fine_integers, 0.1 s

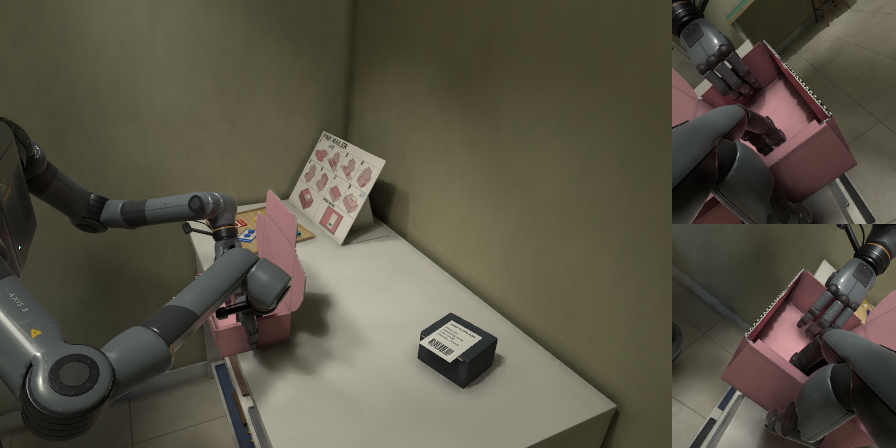R 505 -149 33, 1 0 -100, -2 100 0, 14, tips 17 28 124, 25 59 125, 6 59 125, -14 61 121. L 505 62 19, 1 -1 -100, -1 100 -1, 60, tips 17 -9 124, 27 -85 125, 6 -86 124, -16 -85 121. Base. Camera 326 -946 681, 39 82 -42, 91 -41 3
50531,-14941,3301,-245,31297,-28,1440,1707,2821,12361,2455,5899,12548,560,5923,12523,-1384,6125,12129,50527,6197,1853,-180,31327,-88,6011,1719,-881,12359,2705,-8508,12473,560,-8576,12438,-1598,-8472,12089,0,0,0

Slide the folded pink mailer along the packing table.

50703,-15022,3153,-243,31318,-49,0,1907,4921,11761,2355,4699,12048,560,5523,12223,-1304,5335,12119,50416,6633,554,-151,31423,496,5773,1645,-886,12361,2594,-7798,12484,560,-8835,12557,-1596,-8454,12089,0,0,-2
